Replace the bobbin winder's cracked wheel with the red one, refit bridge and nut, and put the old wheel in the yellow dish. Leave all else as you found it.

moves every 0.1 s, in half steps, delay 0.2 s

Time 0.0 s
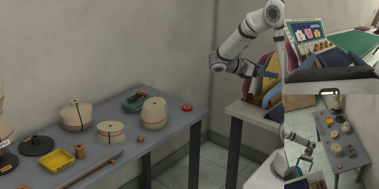C527 R628673634594529516520489403110e610592569

hold
B502500501
B508500505
B515500511
B522500519
B529501526
R498500501 B536501533
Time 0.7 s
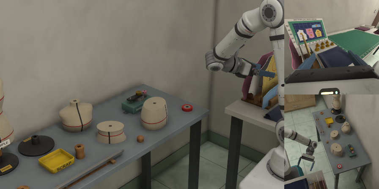C527 R622673637594529517521489403110e604592573

B542502537
B546502542
B549503545
B552504547
R497500499 B552504546
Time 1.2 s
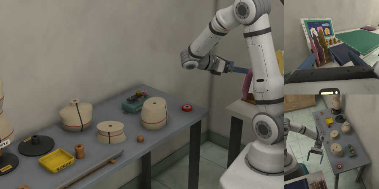C527 R593672649592529526531489405110e582592583

B552505545
B551506543
B548506538
B543507531
B538507522
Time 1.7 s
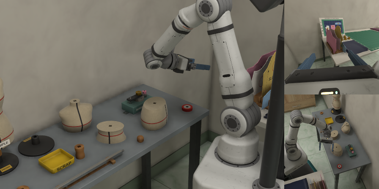C527 R553673658587529540545489411110e553592591

B533508514
R503500501 B527508507
B521509502
B514509497
hold
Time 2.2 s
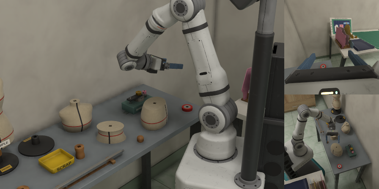C527 R530673662583529548553489416110e536592595

hold
hold
hold
R500500500
hold
hold
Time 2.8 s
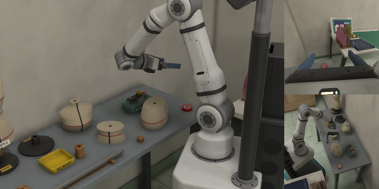C527 R530673662583529547552489415110e535592595

hold
R496502506501506506460 B500500500
R490504511501512515460
R484506518501516522460
R474510525503520525460
R472514531504524527460
R473514532505524529460
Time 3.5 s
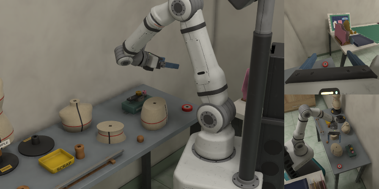C527 R528674665583538540545496411093e534593598

R471516533505524529462
R469518532505524529500
R467520533505524529500
R468522535506526528500
R468524535506526528500
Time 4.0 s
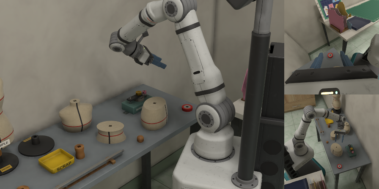C527 R519678674577559523522509403048e530596607

R468524535506526528500
R466524536507526525500
R466526536507528525500
R468528535507528525500
R469528532507526525500
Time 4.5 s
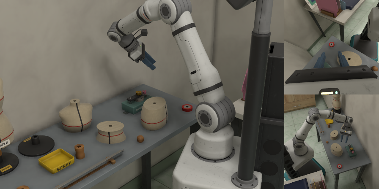C527 R510685684564576509493517402042e527602617

R471528531507528525500
R471528531507528525500
R472528529507528525500
R471528527508528523500
R474528525508530523500
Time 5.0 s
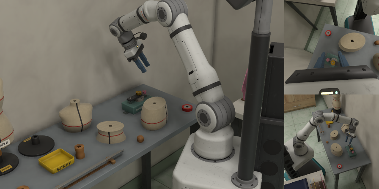C527 R502692693546589500463519409042e526607625

R476530524507530523500
R477530522507528523500
R479530521508528523500
R481530516508530523500
R484530514507530523500
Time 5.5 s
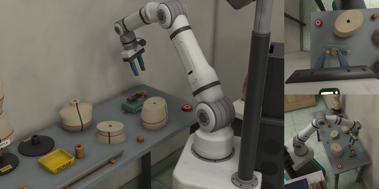C527 R495700700525597496436514425042e527610630

R487528510506530522500
R488526508508528521500
R494522505506524517500
R496516502503516512500
R498508501501508506500
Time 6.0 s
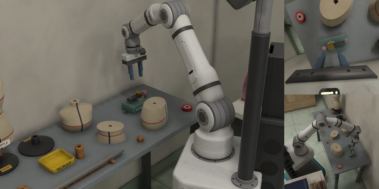C527 R491708703504600499416503446042e530609632

hold
hold
R514514502
R527532505
R524548504
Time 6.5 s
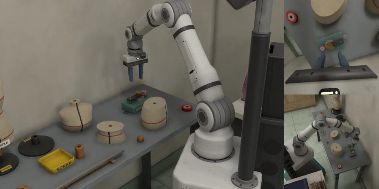C527 R491710703500600500413500451042e531609632

R512556503
R504548500
R503534501
R500522500
R500518500
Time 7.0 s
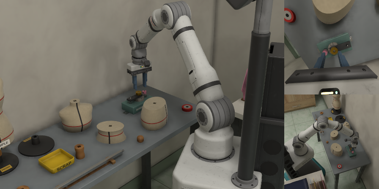C527 R495723704500600499413500451042e530613636

hold
hold
R500500500
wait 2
R499500498
R498502496
R498502496
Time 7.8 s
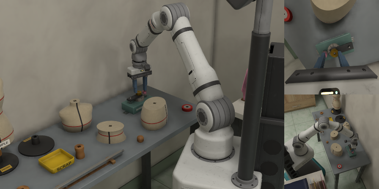C527 R495726704500600500413500451042e530614637

hold
R499502498
hold
R499502498500500500460
hold
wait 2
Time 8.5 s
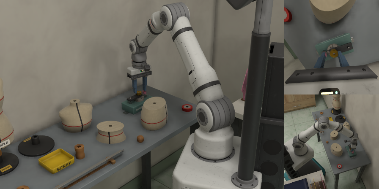C527 R495726704500600500413500451042e530614637

hold
hold
hold
hold
R500502500500492500500
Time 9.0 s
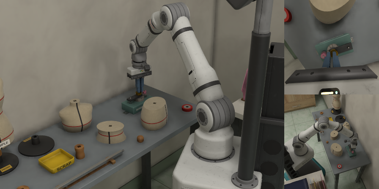C527 R495726704500600500413500451000e530614637

R500502500500454500500
R500502500500412500500
R497502499499392503500
R497502499499390503500
R499502498500390500500
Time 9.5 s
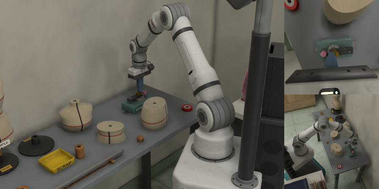C527 R495726704500600500442500418000e530614637

R499502498500388500500
R499502498498388501500
R500502500498390501500
R502502499500390500500
R499502498500388500500
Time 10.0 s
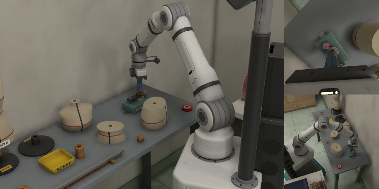C527 R495726704500600500542500409000e530614637

R499502498498388501500
R499502498498390501500
R502502499498390501500
R501502497498396501500
R499502498500436500500
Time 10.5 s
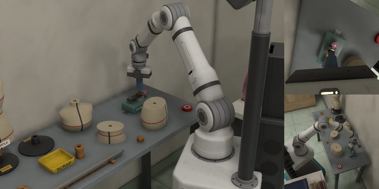C527 R495726704500600500600500490000e530614637

R499502498500478500500
hold
hold
R500500500500500500500
hold
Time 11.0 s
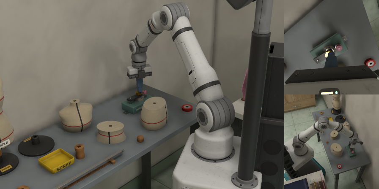C527 R495726704500600501596500530000e530614637

hold
hold
R500500500500500500540
R500500500500500500540
R499500498498500501540
R499500498498500501539
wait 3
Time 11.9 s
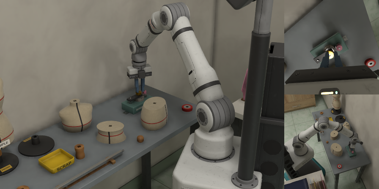C527 R495726704500600500595500530026e530614637

hold
R500500500500504500500
R500500500500534500500
R500498500502574499500
R500498500501594497500
